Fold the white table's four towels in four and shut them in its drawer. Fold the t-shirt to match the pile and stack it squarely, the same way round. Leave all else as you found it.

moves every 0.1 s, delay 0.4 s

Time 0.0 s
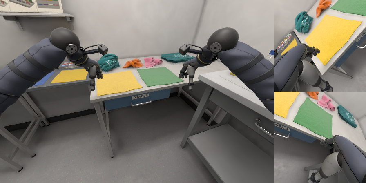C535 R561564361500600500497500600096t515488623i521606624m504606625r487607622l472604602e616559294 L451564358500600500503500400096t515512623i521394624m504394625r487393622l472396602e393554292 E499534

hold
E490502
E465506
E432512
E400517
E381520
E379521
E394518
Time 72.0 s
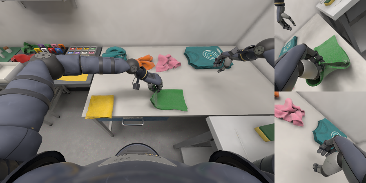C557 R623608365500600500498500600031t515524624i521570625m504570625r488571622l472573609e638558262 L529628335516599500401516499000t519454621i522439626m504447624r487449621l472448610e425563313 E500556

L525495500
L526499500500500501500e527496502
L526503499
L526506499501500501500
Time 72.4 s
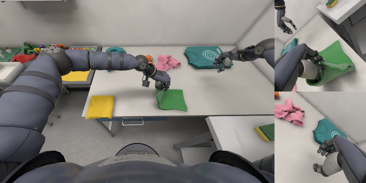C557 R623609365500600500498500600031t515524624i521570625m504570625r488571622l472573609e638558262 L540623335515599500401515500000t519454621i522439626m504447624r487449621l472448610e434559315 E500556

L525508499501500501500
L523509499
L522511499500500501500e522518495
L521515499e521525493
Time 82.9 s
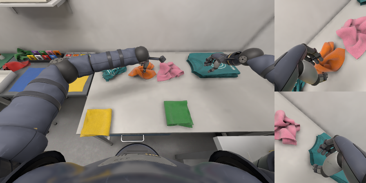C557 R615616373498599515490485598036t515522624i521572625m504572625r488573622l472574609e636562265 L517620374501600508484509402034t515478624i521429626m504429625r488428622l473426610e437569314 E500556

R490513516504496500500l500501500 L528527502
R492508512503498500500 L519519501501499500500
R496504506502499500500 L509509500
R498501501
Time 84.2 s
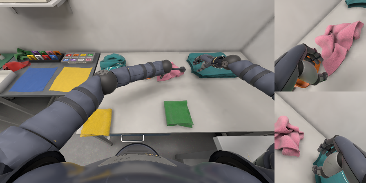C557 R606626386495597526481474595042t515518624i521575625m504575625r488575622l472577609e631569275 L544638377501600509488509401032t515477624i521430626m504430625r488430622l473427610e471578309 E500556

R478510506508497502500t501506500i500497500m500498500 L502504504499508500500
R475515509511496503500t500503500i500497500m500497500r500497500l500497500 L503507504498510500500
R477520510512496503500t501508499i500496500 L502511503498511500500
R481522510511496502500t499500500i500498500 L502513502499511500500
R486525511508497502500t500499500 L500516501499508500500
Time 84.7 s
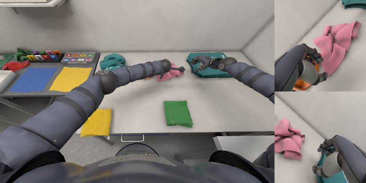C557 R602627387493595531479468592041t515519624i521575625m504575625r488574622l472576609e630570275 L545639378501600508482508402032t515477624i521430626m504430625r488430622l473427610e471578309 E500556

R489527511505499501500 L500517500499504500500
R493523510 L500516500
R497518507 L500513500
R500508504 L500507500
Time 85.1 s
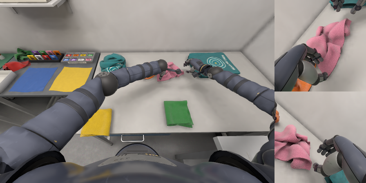C557 R592636392487588545476453585032t515524624i521571625m504572625r488572622l472574609e626578277 L546644379502600505467506406032t515477624i521430626m504430625r488430622l473427610e471580308 E500556

hold
hold
hold
hold
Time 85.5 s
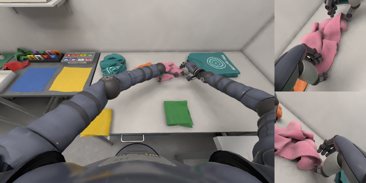C557 R590645396486587548476450583034t515522624i521571625m504572625r488572622l472574609e621582283 L546650379502600504465505406032t515477624i521430626m504430625r488430622l473427610e474583306 E500556

Rt500503500i500498500m500497500r500497500l500497500 Lt500497500i500503500m500503500r500503500l500503500
Rt501511498i500494499m500497499r500494500l500494500 Lt500490498i500506499m500503499r500506500l500506500
Rt502523494i499488497m500494498l500494500 Lt501479494i500512497m500505498l500506499
Rt503528491i499485496m500492498r500495500l500495500 Lt502475492i500514496m500507498r500505500l500505499
Rt502523491i499487496m500492498r500496500l500496500 Lt502480493i500511497r500503500l500503500
Rt501513495i500491498m500493499r500495500l500496500 Lt502487495i499508498m500506499r500503500l500503500
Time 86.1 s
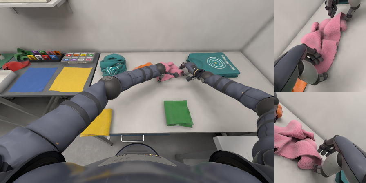C557 R590645396486587548476450583034t515523624i521571625m504571625r488572622l472574609e620582283 L546650379502600505465505406031t515476624i521430626m504430625r488430622l473428610e474583306 E500556

Rt501513494i500490497m500495499r500496500l500496500 Lt502484493i499511497m500506499r500503500l500504500
Rt501512495i500489497m500496500r500496500l500496500 Li499512496m500506498r500503500
Rt502516492i500486495m500495499r500496500l500496500 Lt503479490i500515495m501507498r500504500l500504500
Rt502518491i500485495l500497500 Lt503478489i500517494m501507498r500504500l500503500
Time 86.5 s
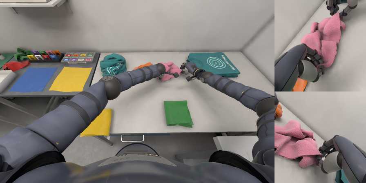C557 R590645396486587548476450583002t517544619i520560623m504563623r488565622l472567609e620582283 L546651379502600505465505406003t516457620i521440623m504437623r488437622l473434609e474583306 E500556

Rt502523488i499482493m501494498r500497500l501497500 Lt503475487i499519493m501508498l500503500
Rt503526485i498480492m501493497l501497500 Lt503472484i498521492m500509497r500503500l500503500
Rt503526484i498479491r500498500 Lt504471483i498522491m500510496
Rt504527484i500478491m500492497r500498500l500498500 Lt505470482i500524490r500503500l500502500
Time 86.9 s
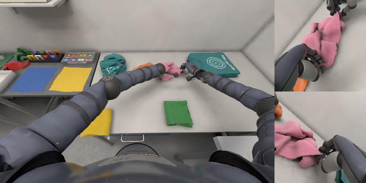C557 R590645396486587548476450583000t517545620i521560624m504558623r488560622l472562609e620582283 L546650379502600505465505406001t516456620i521440624m504441623r488440622l472439609e474583306 E500556

Rr500498500 Lm501510496l500502500
Ri504477491l500499500
Rt504528483i501476490m501491497r500498500l500498500 Lt504469481i499525489m500510496r500502500l500502500
Lm500511496
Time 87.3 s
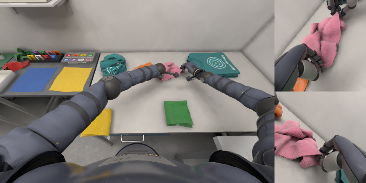C557 R590645396486587548476450583000t515546620i516559624m504556622r488556622l473558609e620582283 L546650379502600505465505406000t515455621i517440625m504443624r488444622l472443609e474583306 E500556

Rt504529482i501475489m501491496r500498500l500498500 Lm500511495
Rt502529482i497475489m500492496r500498500l500498500 Lt503468481i497526489r500501500l500501500
hold
Lt503468480m500510495r500501500
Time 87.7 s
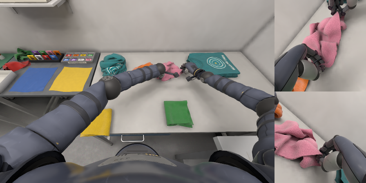C557 R590645396486587548476450583000t517546620i519559625m504555623r488555622l473557609e620582283 L546650379502600505465505406000t518455621i522440625m505443624r488446622l472444609e474583306 E500556

Rt502529482i497474489m501493497r500499500 Lt504467480i498527488m500511495r500501500l500501500
Rl500499500
Lt504467479r500501500l500502500
Rt503530481i499473488m500493497r500499500 Lt503466479i497528487r500501500
R500496499l500499500 L500495499e496494504
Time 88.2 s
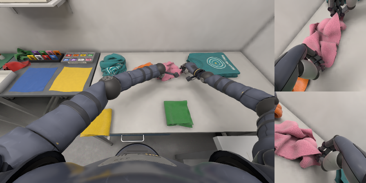C557 R590645396486587548476450583000t519547620i523560626m504552623r488552622l472554609e620582284 L546650379502600505465505406000t517455621i521440626m504445624r488448622l472446609e474583306 E500556

R500490498 L499487499r500501500
R500484496m501492496r500499500 L497479499
R498480494t503531480i499472487 L496473497500500500500
R498477492499501500500 L494470497502498499500
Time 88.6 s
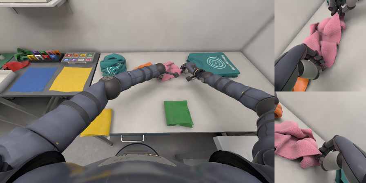C557 R590645396486587548476450583000t518547621i520560626m504552623r488551622l472553609e620582283 L546650379502600505465505406000t519455622i523440626m503447624r488449622l472448609e474583306 E500556

R499476491497503500500 L493471497505496499500
R501476490496505500500 L491471497506494499500
R501475490496506499500 L490472497505494498500m502510495
R501475488496505499500 L489472497505494498500e483486507
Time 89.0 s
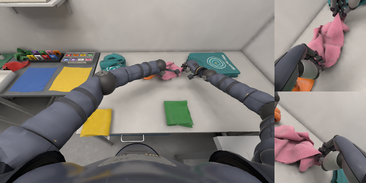C557 R590639394486587548476450583000t518547621i521559626m504552623r488550622l472552609e623583279 L545642378502600505465505406000t518455622i522440626m503447624r488450622l472448609e469578309 E500556

R502475487496505499500 L488473497506494499500e485486506
R502474486496505500500 L486474497506494499500
R502475485496505500500 L485475497505494499500
R501480487497504499500 L487479498504495499500
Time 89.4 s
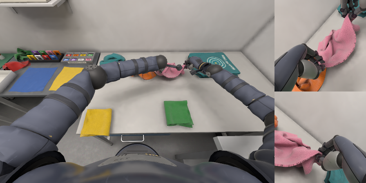C557 R590628390490589544481455587000t518547621i521559626m504552623r488550622l472552609e625586273 L541629377504599513473514405000t518455622i522440626m503447624r488450622l472448609e460574313 E500556

R500485491498503499500 L491486499503497499500
R500492495498501500500 L495493500502498499500
L499498500500499500500
L500500500
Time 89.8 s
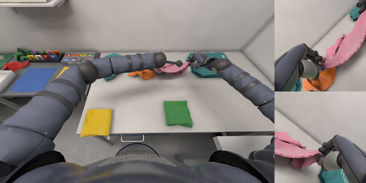C557 R591618383494592539488460591000t518547621i521559626m504552623r488550622l472552609e629582269 L535618376504597523482523404000t518455622i522440626m504447624r488450622l472448609e452570315 E500556

hold
hold
hold
hold
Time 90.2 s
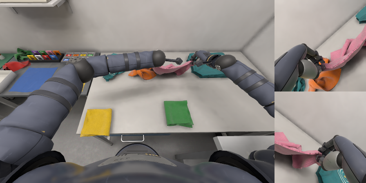C557 R592613381496593537490463592000t518547621i521559626m504552623r488550622l472552609e631580268 L533614376504597525486526404000t518455622i522440626m504447624r488450622l472448609e450569315 E500556

hold
R500491498499499500500 L500492499501500500500
R500482495499498500500 L499482498
R500473492498497499500 L497473496501501500500e494484503
R500467489498496499500 L496468493502502499500
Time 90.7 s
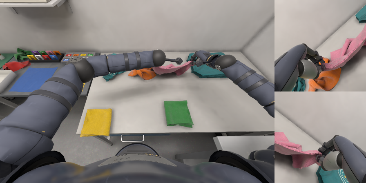C557 R592614381495593537489463592000t518547621i521559626m504552623r488550622l472552609e631580268 L533614376504597525486525404000t518455622i522440626m504447624r488450622l472448609e450568315 E500556

R500465488497496500500 L495466493
R500467488497495500500 L495467492502501500500
R500469489497495499500 L494469492502501500500
R499470488498496500500 L493470491501501500500e490483501
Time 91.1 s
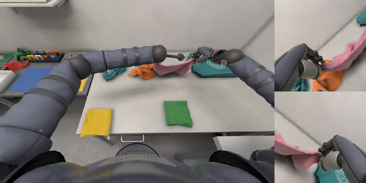C557 R592605378495594535486465593000t518547621i521559626m504552623r488550622l472552609e632576267 L532605375504596527484527405000t518455622i522440626m504447624r488450622l472448609e448565316 E500556

R495469487499498500500 L490470490e487483500
R491468485 L488468488e486483500
R486468484e501498500 L484468485500500500500e485483499
R482468484e501492503 L482468484e483484499
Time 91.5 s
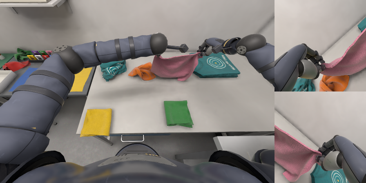C557 R591591373493595531479468593000t518547621i521559626m504552623r488550622l472552609e635569265 L530591371506595530483530406000t518454622i522440626m504447624r488450622l472448609e444558316 E500556

R479470484 L480470484e480485497
R477474484 L478475483e478487496
R474482485 L476481483
R474487486 L476488485
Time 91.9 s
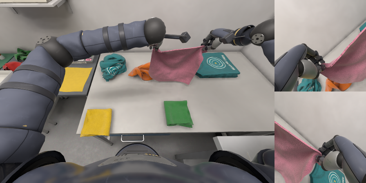C557 R587577366493595531478469592000t518547621i521559626m504552623r488550622l472552609e636566265 L524577366506595530483531406000t518454622i522440626m504447624r488450622l472448609e438551316 E500556

R474494487499500500500 L475495487
R474498488498500500500 L474498488499500500500
R471500489 L472500488498500501500
R469500489498499500500 L470500489498500501500e473499490
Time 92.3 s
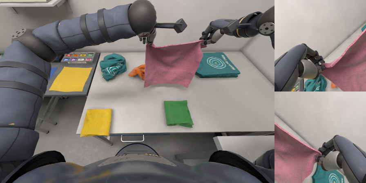C557 R577567359493595531478469592000t518547621i521559626m504552623r488550622l472552609e635562268 L515567358506595530482531407000t518454622i522440627m504447624r488450622l472448609e429545315 E500556

R467500489 L468500489498500500500e469499487
R466500489498500499500 L466500489498500500500
R465500489 L465500490
R464499490499500500500 L464500491498500501500
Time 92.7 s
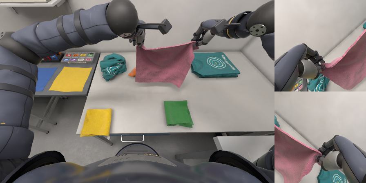C557 R565566354493596529478470593000t518547621i521559626m504552623r488550622l472552609e632563273 L503566352505596529482529406000t518454622i522440626m504447624r488450622l472448609e418546311 E500556

R464499490498500500500 L464500490
R464500490 L464499490
R464500490e476495526 L464499490498500500500
R465500490498500499500 L465500489
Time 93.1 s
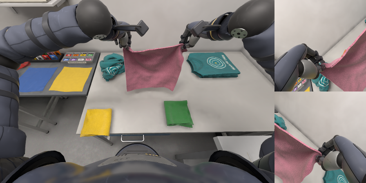C557 R550566349494596527478473594000t518547621i521559626m504552623r488550622l472552609e626564284 L488566348505596527482527405000t518454622i522440626m504447624r488450622l472448609e404547304 E500556

R466499490 L466500490498500501500
R466500490498500500500 L467501490498500501500
R467502490498499500500 L467501490498500501500e475500468
R467502489498499500500e472489519 L467502490498500500500e476498467
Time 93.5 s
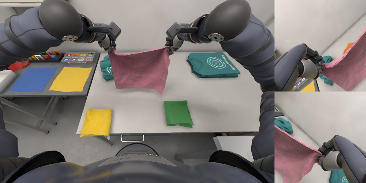C557 R534566344494597525478474594000t518547621i521559626m504552623r488550622l472552609e615564296 L472566343505597524482525405000t518454622i522440626m504447624r488450622l472448609e390549294 E500556

R467503489498500500500e474482516 L467503490497499500500
R467504489498500499500e473480515 L467504489497499501500
R467505490497500499500e475477514 L467505490498500501500
R468505491497500500500e475474510 L469505491498500500500
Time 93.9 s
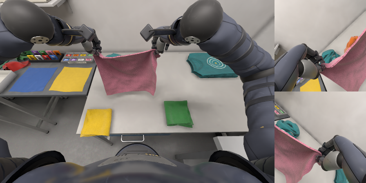C557 R519567339495597522477478595000t518547621i521559626m504552623r488550622l472552609e602562306 L457567338504597522482522404000t518454622i522440626m504447624r488450622l472448609e379549280 E500556

R475504492e480482507 L475504492498500500500
R484503494499500500500e485493505 L483503494
R493501498 L492501498499500501500
hold
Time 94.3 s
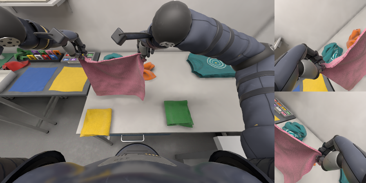C557 R505569335496598518477481596000t518547621i521559626m504552623r488550622l472552609e590553313 L443569333504598519482519403000t518454622i522440626m504447624r488450622l472448609e370551265 E500556

hold
hold
hold
hold
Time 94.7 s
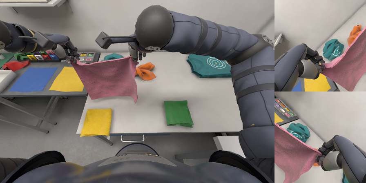C557 R499570333496598517477483596000t518547621i521559626m504552623r488550622l472552609e583548315 L437570331503599517482517403000t518455622i522440626m504447624r488450622l472448609e367551255 E500556

hold
R500500500
hold
hold
